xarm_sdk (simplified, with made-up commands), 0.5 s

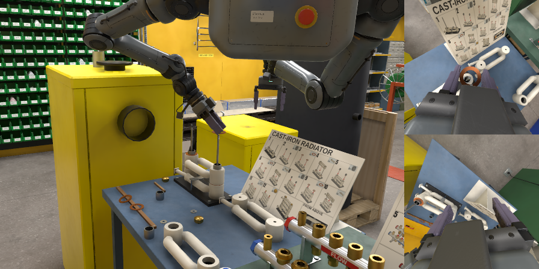R 535 6 347, 0 0 -100, 0 -100 0, 94. L 342 179 290, -3 -67 -74, -100 6 -1, 50. Base. Camera -940 15 608, 95 17 -26, 18 -98 3
right.set_servo_cartesian([534.8, 6.4, 347.5, 180.0, 0.0, 0.0])
right.set_gripper_position(850)
left.set_servo_cartesian([341.9, 178.8, 290.5, -179.6, -42.0, -93.4])
left.set_gripper_position(456)
base.move(0.0, 0.0, 0.0)

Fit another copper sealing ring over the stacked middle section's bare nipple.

right.set_servo_cartesian([534.6, 6.2, 347.6, 180.0, 0.0, 0.0])
left.set_servo_cartesian([343.3, 179.9, 262.8, -179.6, -42.0, -93.4])
left.set_gripper_position(413)
